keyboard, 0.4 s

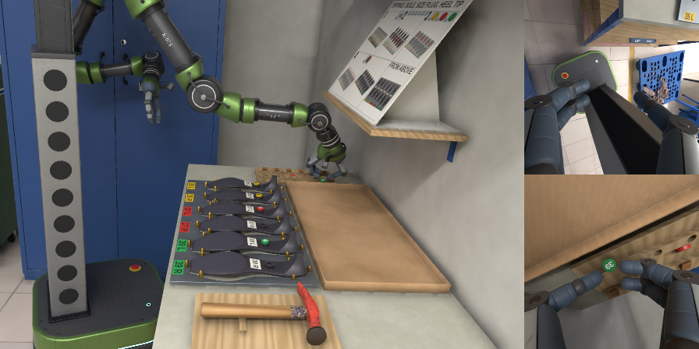R 247 495 1420, -7 91 40, -96 -16 22, 20, tips 0 -19 130, 12 18 131, -12 18 131. L -360 389 1601, 15 91 -39, -4 -39 -92, 58, tips 0 39 146, 12 -37 147, -12 -37 147. Base. Camera 1321, 3 33 94, 100 -9 0

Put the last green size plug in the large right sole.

R> f4 x1 L> x1
